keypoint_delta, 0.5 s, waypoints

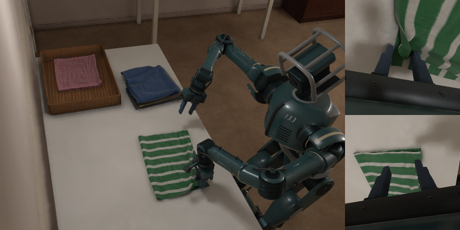R 150 1194 1372, -29 95 -10, 89 31 32, 45. L 211 1291 1033, 0 100 0, -34 0 94, 34. Base. Camera 2097, 5 66 75, 100 -7 0

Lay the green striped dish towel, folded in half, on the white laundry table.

R500500500 L502501494512499467488499532 B500500500
